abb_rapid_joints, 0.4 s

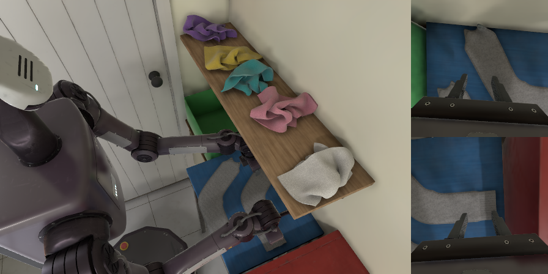R joints 8 0 -6 94 5 -90 1, 537 -192 866, 22 0 -98, 0 -100 0, 50. L joints 29 -5 -20 66 -5 -83 26, 615 60 858, 22 0 -98, 0 -100 0, 50. Torso joints 805. Base. Camera 261 -399 1800, 19 58 -79, 93 -37 -5
T_ROB_R: MoveAbsJ [8.5,0.4,-6.2,94.4,5.0,-90.1,1.1], vmax, fine, tool0;
T_ROB_R: g_MoveTo 49.6;
T_ROB_L: MoveAbsJ [28.7,-5.2,-20.2,66.2,-5.0,-83.0,25.6], vmax, fine, tool0;
T_ROB_L: g_MoveTo 49.8;
Set_torso [805.0];
Set_base [0.0,0.0,0.0];

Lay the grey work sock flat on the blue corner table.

T_ROB_R: MoveAbsJ [11.1,-0.5,-5.0,86.1,4.5,-86.9,0.4], vmax, fine, tool0;
T_ROB_L: MoveAbsJ [39.3,-8.3,-19.7,45.5,-4.0,-72.0,24.8], vmax, fine, tool0;
Set_base [-0.1,-0.2,0.0];
